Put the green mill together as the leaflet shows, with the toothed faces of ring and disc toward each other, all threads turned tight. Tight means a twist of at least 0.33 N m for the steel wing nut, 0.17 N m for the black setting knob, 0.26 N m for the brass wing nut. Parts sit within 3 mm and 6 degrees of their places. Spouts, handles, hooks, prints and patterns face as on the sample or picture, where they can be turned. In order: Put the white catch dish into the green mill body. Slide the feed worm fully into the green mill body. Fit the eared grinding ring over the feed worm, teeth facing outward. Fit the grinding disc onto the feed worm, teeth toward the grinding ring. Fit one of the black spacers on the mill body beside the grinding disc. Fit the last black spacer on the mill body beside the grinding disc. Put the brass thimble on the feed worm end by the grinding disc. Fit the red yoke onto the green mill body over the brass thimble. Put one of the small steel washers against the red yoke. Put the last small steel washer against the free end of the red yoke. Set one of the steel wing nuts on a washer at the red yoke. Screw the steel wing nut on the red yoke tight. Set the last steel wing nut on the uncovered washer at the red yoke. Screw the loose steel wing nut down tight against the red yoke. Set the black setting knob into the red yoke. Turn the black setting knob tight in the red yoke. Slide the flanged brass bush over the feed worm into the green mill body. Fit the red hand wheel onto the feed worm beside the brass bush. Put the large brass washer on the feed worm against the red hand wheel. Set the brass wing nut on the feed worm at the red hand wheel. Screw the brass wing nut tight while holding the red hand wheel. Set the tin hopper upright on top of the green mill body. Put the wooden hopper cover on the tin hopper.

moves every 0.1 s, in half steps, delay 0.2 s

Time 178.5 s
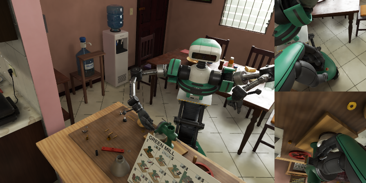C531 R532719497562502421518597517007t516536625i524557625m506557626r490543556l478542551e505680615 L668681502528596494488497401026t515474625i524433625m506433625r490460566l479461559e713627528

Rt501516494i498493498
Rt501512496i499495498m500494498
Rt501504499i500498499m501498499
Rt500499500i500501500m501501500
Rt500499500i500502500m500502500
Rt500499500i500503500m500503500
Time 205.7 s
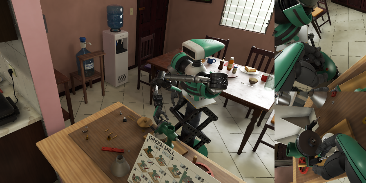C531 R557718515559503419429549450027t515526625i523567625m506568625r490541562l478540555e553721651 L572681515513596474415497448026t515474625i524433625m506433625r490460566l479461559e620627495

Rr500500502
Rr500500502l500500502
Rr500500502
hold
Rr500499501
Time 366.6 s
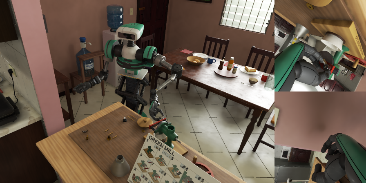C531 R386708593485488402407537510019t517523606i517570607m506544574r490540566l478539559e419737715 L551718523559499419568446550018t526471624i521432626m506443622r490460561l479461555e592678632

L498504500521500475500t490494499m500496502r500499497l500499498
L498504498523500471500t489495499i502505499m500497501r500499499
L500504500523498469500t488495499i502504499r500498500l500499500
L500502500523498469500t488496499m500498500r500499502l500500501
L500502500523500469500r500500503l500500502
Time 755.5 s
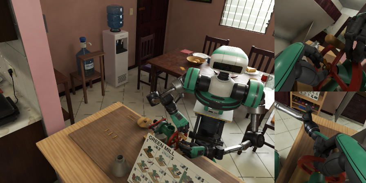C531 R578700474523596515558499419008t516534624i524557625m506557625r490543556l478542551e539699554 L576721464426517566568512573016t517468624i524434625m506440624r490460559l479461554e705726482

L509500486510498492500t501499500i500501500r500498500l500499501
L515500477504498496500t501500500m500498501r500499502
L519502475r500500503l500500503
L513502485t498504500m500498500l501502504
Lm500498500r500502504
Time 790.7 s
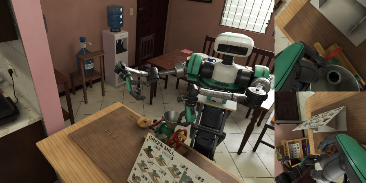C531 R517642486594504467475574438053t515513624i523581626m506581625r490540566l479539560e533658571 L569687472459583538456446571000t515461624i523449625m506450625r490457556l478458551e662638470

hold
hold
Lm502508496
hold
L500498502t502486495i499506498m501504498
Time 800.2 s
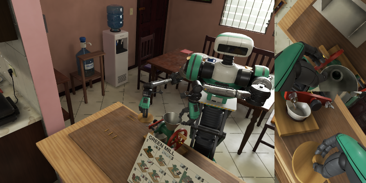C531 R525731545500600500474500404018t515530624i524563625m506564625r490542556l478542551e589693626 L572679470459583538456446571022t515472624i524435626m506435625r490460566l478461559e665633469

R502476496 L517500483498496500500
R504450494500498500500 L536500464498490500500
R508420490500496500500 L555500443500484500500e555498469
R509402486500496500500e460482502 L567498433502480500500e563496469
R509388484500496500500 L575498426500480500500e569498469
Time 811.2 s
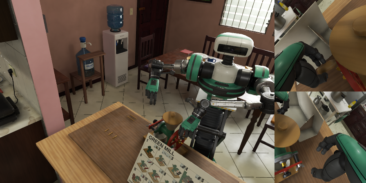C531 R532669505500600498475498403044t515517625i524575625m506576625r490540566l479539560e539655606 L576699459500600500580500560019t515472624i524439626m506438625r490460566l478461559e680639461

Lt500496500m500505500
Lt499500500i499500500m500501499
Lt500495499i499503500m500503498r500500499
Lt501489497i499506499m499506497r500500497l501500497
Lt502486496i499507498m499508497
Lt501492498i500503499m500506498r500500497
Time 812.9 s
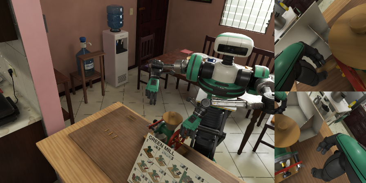C531 R532669505500600498475498403044t515517625i524575625m506576625r490540566l479539560e539655606 L578699460500600500580500560013t516469624i523440625m507441625r490459561l479460554e682638461

L508502508
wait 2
Lm499503499
Lt500496499i500501500m500502500
L500500502t500499500i500501500m500501500
L498500500t500501500i500499500m501500500
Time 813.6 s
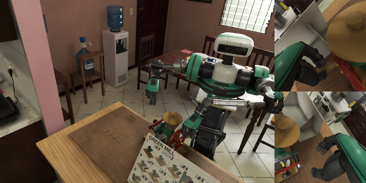C531 R532669505500600498475498403044t515517625i524575625m506576625r490540566l479539560e539655606 L580698462500600500580500560013t515468624i524440625m506441625r490459561l478460555e683637460

L496500500t500502500i500499500m500499500
L496498500t500502500i500498500m500498500
Lt500503500i500497500m500497500
Lt500506500i500494500m500492500r500500501l500500501
L500500498t500510500i500489500m500485499r500500502l500500502
Li500490500m500489500r500501503
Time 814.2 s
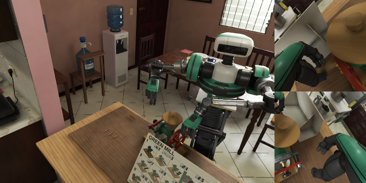C531 R532669505500600498475498403044t515517625i524575625m506576625r490540566l479539560e539655606 L579698462500600500580500559019t515472624i524437625m507438625r490459561l478460555e682637460

Lr500501503l500500502
L500498500r500500502
Lr500500502
Ll501500501
Ll501501502
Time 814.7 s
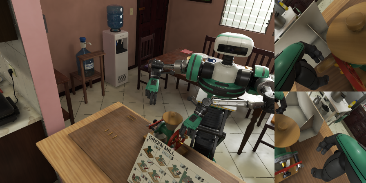C531 R532669505500600498475498403044t515517625i524575625m506576625r490540566l479539560e539655606 L579698462500600500580500559040t515481624i524426625m507426625r490460566l479461559e682637460

Ll501501501
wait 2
R507490516 L500482500
R513480531t500498500i500503500m500503500 L502464502
R522472545t500492500i500508500m500508500 L504448506
R527470557t500487500i500513500m500513500 L507446514t500503500i500496500m499497500
R533466571 L513450529t500509500i500490500m499491500
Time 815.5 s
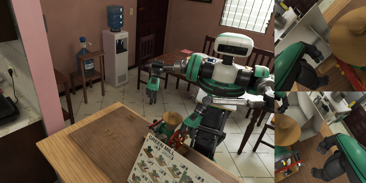C531 R534667509500600498475498403046t515516625i524577625m506577625r490540566l479539560e541660608 L579694462500600500580500560040t515481624i524426625m507426625r490460566l479461559e683635460

R536462580 L520458547t500514500i500485500m500486500e510472500
R538460584 L529462565
R538462582502500500500 L536462576t500507500i500494500
R531470569e513512511 L538464580m500498500e508470504
R522476549e507496518 L536466574e504468506
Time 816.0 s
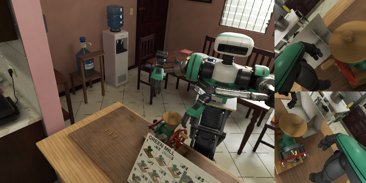C531 R543657530500600497475497403070t514504625i524589625m506589625r490540566l479539560e548672611 L585681475500600500580500560068t515495624i524411625m507412625r490460566l479461559e686628460

R513488525e505492516 L529472561
R504494510e500494504 L520478543
L509490524
R500500498
hold
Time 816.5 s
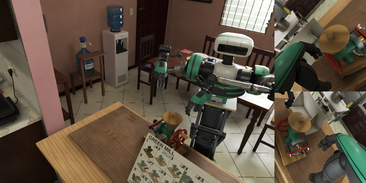C531 R546654537500600498475498403070t514504625i524589625m506589625r490540566l479539560e549671613 L591674489500600500580500560070t515496624i524411625m506411625r490460566l479461559e687623462

hold
hold
hold
hold
hold
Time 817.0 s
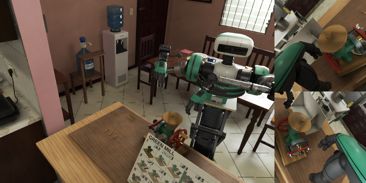C531 R546654537500600498475498403070t514504625i524589625m506589625r490540566l479539560e549671613 L591675489500600500580500560070t515496624i524411625m506411625r490460566l479461559e686623462

hold
hold
hold
hold
hold
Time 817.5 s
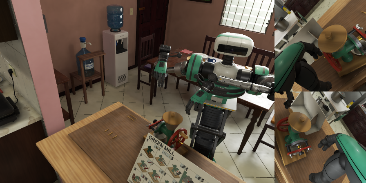C531 R546654537500600498475498403070t514504625i524589625m506589625r490540566l479539560e549671613 L591675489500600500580500559070t515496624i524411625m506411625r490460566l479461559e686623462

done
